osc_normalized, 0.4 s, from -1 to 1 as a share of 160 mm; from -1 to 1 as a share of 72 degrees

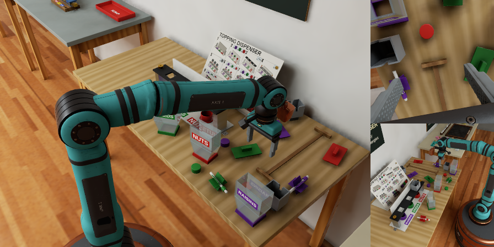R 615 -121 191, 0 0 -100, -8 100 0, 90. Base. Camera -52 -683 1000, 41 65 -64, 82 -56 -4

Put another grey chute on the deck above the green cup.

[-0.089, -0.504, -0.180, 0.000, 0.000, 0.000, -0.64, 0.000, 0.000, 0.000]
